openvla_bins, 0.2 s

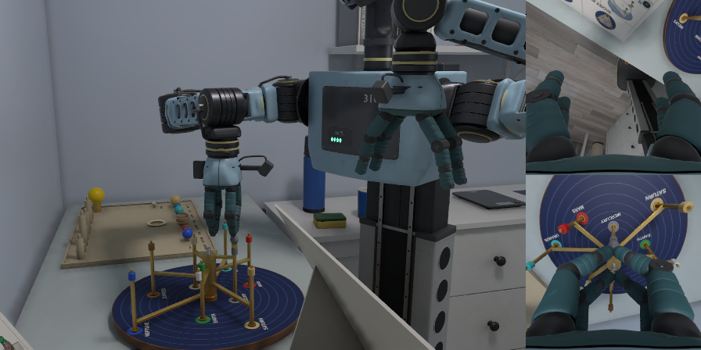R -72 96 929, 0 98 20, -10 20 -97, 0, tips 19 -7 131, 19 8 131, -19 8 131, -19 -6 131. L 205 -7 712, 0 98 21, -70 -15 70, 112, tips 19 66 131, 19 -66 131, -19 -66 131, -19 66 131. Base. Camera 448, 0 -98 -21

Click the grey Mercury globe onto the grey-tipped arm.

128 132 129 128 128 128 0 128 130 127 128 125 126 128 125 126 128 133 125 128 128 128 128 128 128 255 128 128 128 128 128 128 128 128 128 128 128 128 128 128 128
